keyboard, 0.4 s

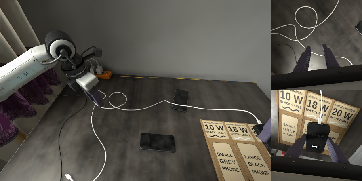R 479 417 201, -2 98 -22, 100 3 4, 68. L -162 396 346, 11 98 14, 77 0 -64, 39. Base. Head 5 44. Camera 526, 0 69 72, 100 0 0

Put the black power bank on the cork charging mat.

R> d63 f17 s29 k5 e7 l1 x10
